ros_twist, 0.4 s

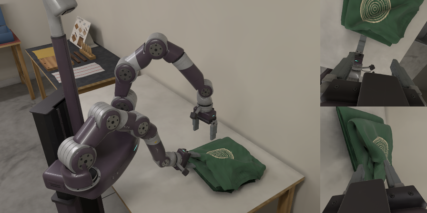R 347 311 104, 51 71 -49, 32 38 87, 51. L 399 287 299, -1 0 -100, 87 -50 -1, 94. Base. Camera 664 -891 1137, -32 80 -50, 94 34 -6

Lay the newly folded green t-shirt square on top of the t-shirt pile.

right_twist: {linear: {x: 0.034, y: 0.050, z: -0.025}, angular: {x: 0.00, y: 0.00, z: 0.00}}
right_gripper: {position: 0.051}
left_twist: {linear: {x: 0.000, y: 0.000, z: 0.000}, angular: {x: 0.00, y: 0.00, z: 0.00}}
left_gripper: {position: 0.094}
cmd_vel: {linear: {x: 0.000, y: 0.000}, angular: {z: 0.000}}
